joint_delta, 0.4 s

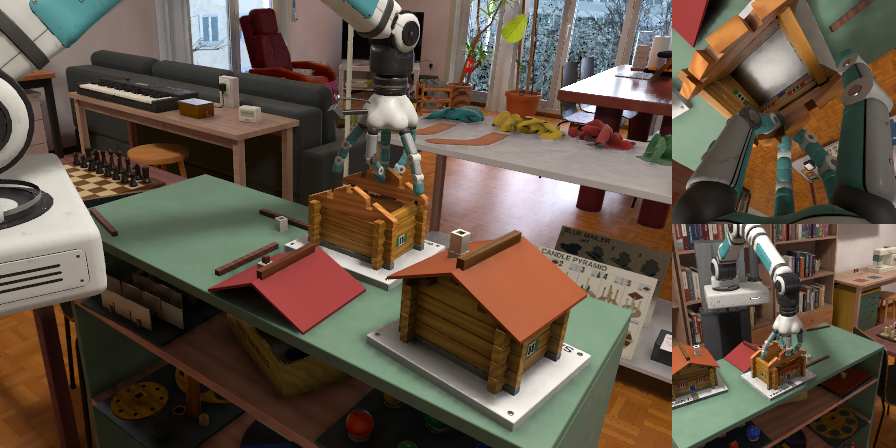R joints -11 45 74 0 61 -10, 699 125 142, 0 0 -100, 94 35 0, 9, tips 0 -13 145, 89 -29 145, 7 10 145, -7 10 145, -89 -29 145. Torso joints 722. Base. Camera 87 -694 470, 49 78 -39, 85 -52 3

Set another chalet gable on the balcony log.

R500507505500489500491t500506497i501500500m499495498r502495498l499500500 B500500500
